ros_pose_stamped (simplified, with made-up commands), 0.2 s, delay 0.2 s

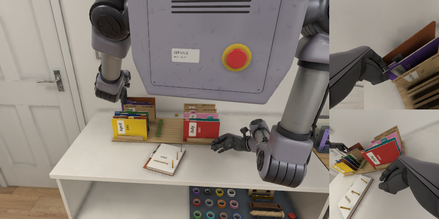R 352 -32 82, -19 86 -47, 98 13 -15, 4, tips 15 37 125, 21 57 125, 5 57 125, -12 57 122, -30 58 110. L 594 508 133, 1 0 -100, -99 -16 -1, 7, tips 15 -36 125, 21 -58 126, 5 -58 126, -11 -40 66, -27 -38 59. Base. Camera -479 -27 690, 86 23 -46, 25 -97 -2
right_pose: {position: {x: 0.3525, y: -0.0316, z: 0.0822}, orientation: {x: -0.592, y: -0.621, z: -0.288, w: 0.426}}
right_gripper: {position: 0.0045}
right_thumb: {thumb_x: 0.0151, thumb_y: 0.0371, thumb_z: 0.1246}
right_index: {index_x: 0.0213, index_y: 0.0566, index_z: 0.1253}
right_middle: {middle_x: 0.0050, middle_y: 0.0565, middle_z: 0.1249}
right_ring: {ring_x: -0.0116, ring_y: 0.0569, ring_z: 0.1217}
right_little: {little_x: -0.0303, little_y: 0.0577, little_z: 0.1095}
left_pose: {position: {x: 0.5943, y: 0.5082, z: 0.1331}, orientation: {x: -0.762, y: 0.647, z: -0.005, w: 0.004}}
left_gripper: {position: 0.0066}
left_thumb: {thumb_x: 0.0150, thumb_y: -0.0363, thumb_z: 0.1248}
left_index: {index_x: 0.0214, index_y: -0.0577, index_z: 0.1258}
left_middle: {middle_x: 0.0050, middle_y: -0.0579, middle_z: 0.1257}
left_ring: {ring_x: -0.0113, ring_y: -0.0403, ring_z: 0.0660}
left_little: {little_x: -0.0271, little_y: -0.0377, little_z: 0.0591}
base: {forward: 0.0000, left: 0.0000, turn_left: 0.000}

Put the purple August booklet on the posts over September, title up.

right_pose: {position: {x: 0.3523, y: -0.0314, z: 0.0822}, orientation: {x: -0.591, y: -0.621, z: -0.288, w: 0.426}}
right_thumb: {thumb_x: 0.0152, thumb_y: 0.0371, thumb_z: 0.1247}
right_index: {index_x: 0.0212, index_y: 0.0567, index_z: 0.1250}
right_middle: {middle_x: 0.0050, middle_y: 0.0557, middle_z: 0.1249}
right_ring: {ring_x: -0.0119, ring_y: 0.0570, ring_z: 0.1217}
right_little: {little_x: -0.0306, little_y: 0.0581, little_z: 0.1095}
left_pose: {position: {x: 0.5942, y: 0.5085, z: 0.1331}, orientation: {x: -0.762, y: 0.647, z: -0.005, w: 0.004}}
left_gripper: {position: 0.0000}
left_thumb: {thumb_x: 0.0169, thumb_y: -0.0543, thumb_z: 0.1187}
left_index: {index_x: 0.0205, index_y: -0.0465, index_z: 0.1225}
left_middle: {middle_x: 0.0050, middle_y: -0.0480, middle_z: 0.1220}
left_ring: {ring_x: -0.0113, ring_y: -0.0402, ring_z: 0.0645}
left_little: {little_x: -0.0271, little_y: -0.0377, little_z: 0.0582}
base: {forward: -0.0001, left: 0.0002, turn_left: 0.000}
